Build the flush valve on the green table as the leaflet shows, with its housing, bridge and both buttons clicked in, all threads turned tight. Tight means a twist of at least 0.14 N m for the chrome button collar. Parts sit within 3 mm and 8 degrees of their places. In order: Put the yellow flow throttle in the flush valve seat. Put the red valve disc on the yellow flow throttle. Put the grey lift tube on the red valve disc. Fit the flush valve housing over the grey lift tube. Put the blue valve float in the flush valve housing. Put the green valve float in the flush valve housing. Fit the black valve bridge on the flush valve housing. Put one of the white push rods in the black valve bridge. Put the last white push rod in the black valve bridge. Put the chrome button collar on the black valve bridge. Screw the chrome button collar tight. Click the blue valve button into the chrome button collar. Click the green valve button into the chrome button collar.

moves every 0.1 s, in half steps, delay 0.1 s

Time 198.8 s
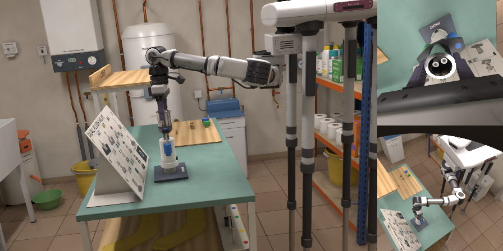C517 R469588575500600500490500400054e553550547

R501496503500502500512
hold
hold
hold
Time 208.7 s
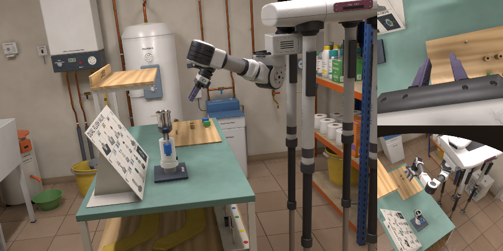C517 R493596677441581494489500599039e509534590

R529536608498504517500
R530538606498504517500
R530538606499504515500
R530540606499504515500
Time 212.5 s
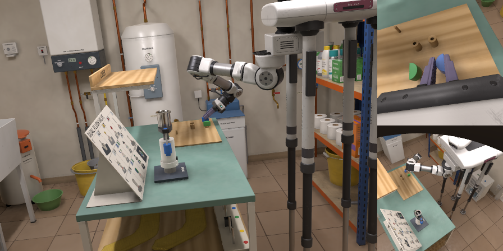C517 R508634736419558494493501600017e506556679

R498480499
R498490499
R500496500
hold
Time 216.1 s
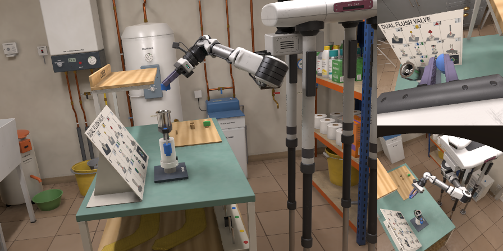C517 R469562604421559484480499598017e565550544

R498504387498502499500
R500516391500504500500
R501528398500506500500
R501540420500506500500
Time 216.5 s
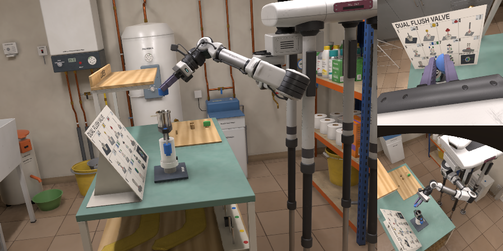C517 R468564581421559486482499598017e582563541

R502548445
R502542474
R502530492
R499516502500502500500
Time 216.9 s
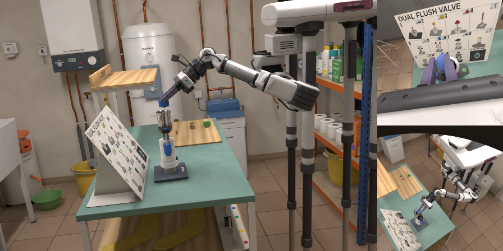C517 R468573571420559488484499599017e590573541

R499506502
hold
hold
R498500499
R496500500498502499500
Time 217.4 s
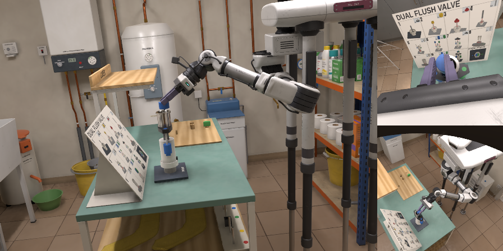C517 R468574571420559489485499599017e590575541

R493502501499504497500
R492504503499506497500
R493506501
R497508501500502500500
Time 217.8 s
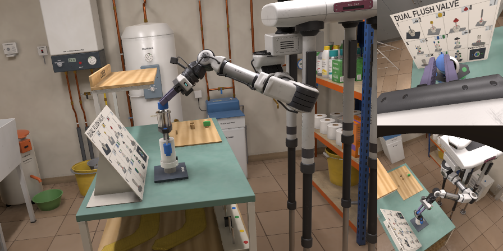C517 R467575571421560490488500599017e589575541

R500510500
R500512500
R500512500
R500510500
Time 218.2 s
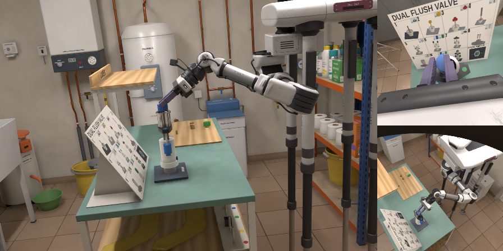C517 R467576571421560491489500599017e589576541

R500510500
R500510500
R500510500
R500510500
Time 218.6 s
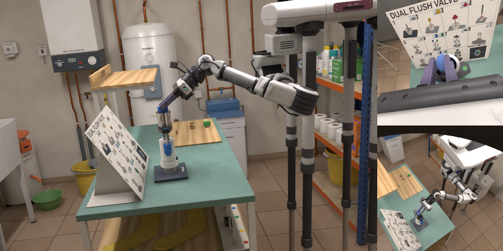C517 R467579571421560491489500599017e590577541

hold
hold
hold
R499504502
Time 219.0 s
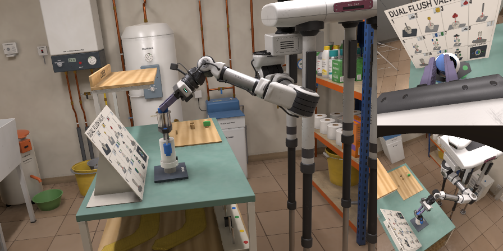C517 R467580571421560491489500599017e590578541

R499506502
R500508500501500498500
R500510500502500496500
R498514499
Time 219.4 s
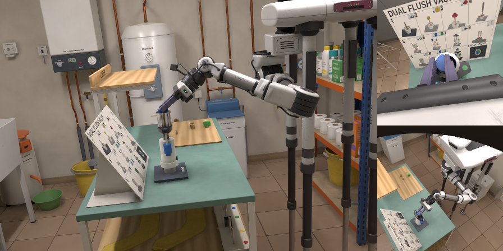C517 R467581571421560491489500599017e590579541

R498520499500500496500
R498524499501500494500
R498528499502500492500
R496530498
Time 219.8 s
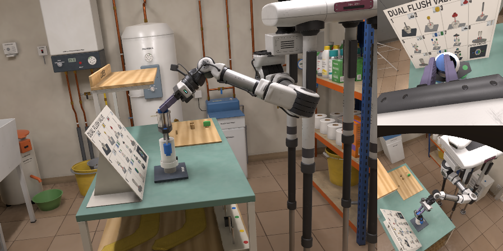C517 R467581571421560491489500599017e590579541

R496532500503500490500
hold
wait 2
R498524499502500492500
R498516499502500496500
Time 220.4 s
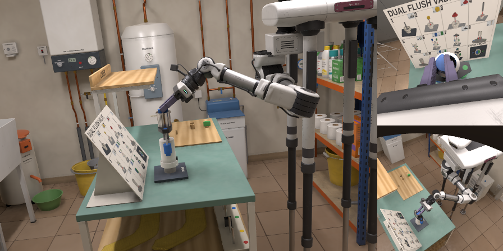C517 R467581571421560491489500599017e590579541

R500508500
R500502500501500498500
R500498500
R500496500500500500500
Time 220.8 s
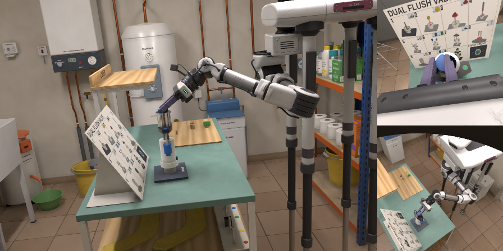C517 R467581571421560491489500599017e590579541

hold
hold
hold
R500500500
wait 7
R500500500500500500516
hold
hold
hold
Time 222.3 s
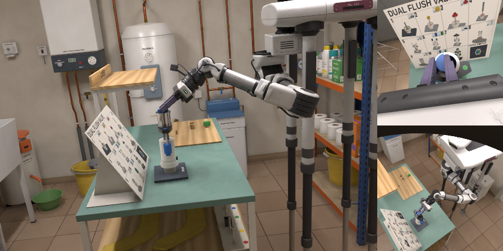C517 R467581571421560491489500599017e590579541

hold
hold
R500498500
R500488500
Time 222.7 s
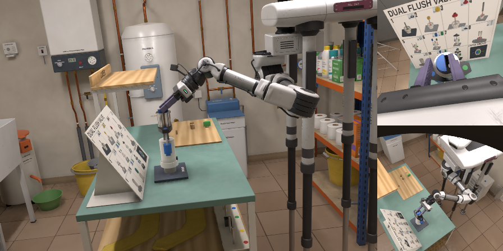C517 R467581571421560491489500599033e590579541

R502472501
R501456503
R501444512500498500505
R500444536501494498500
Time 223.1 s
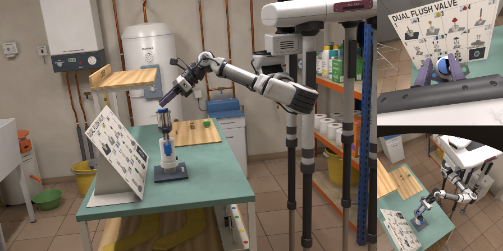C517 R467574572421560491489500599033e589576541

R500452563501492498500
R501468589501492498500
R502482608500492500500
R503494617500494500500
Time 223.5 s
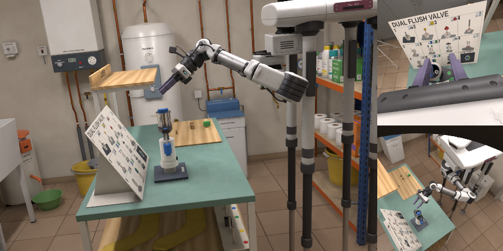C517 R467565586422561487483500599038e581565540

R504500618501496498500e416436517
R505506616e411434527
R508512615501498498500
R510518616501498498500
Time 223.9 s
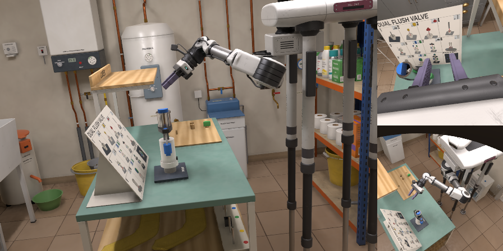C517 R468565610423561484480500598038e563552544

R511524614501498498500
R513528614
R519530612
R523534612501500498500
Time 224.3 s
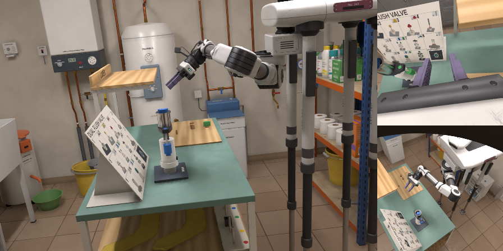C517 R471570634423562483478500598038e542541555

R527538609
R528542605
R532544603
R536548603
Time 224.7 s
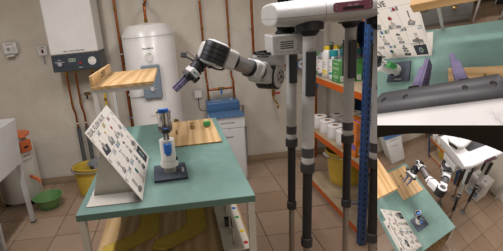C517 R477578656423562483478500598038e521534573

R540550600
R544552597
R547554595500502500500
R551556592500504500500
